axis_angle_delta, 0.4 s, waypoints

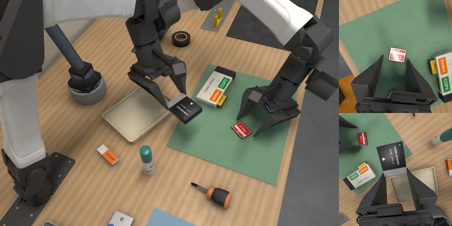R 273 -6 900, 32 -13 -94, -45 -89 -3, 54. L 451 46 822, -23 -34 -91, -83 56 -1, 60. Camera 453 -402 1417, -27 54 -80, 92 40 -3

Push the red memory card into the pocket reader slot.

right position: 0.0 0.0 0.0; rotation: 0.33 0.22 -0.92 0.4; gripper: 4.4
left position: 0.3 0.3 0.1; rotation: -0.81 0.58 0.01 7.6
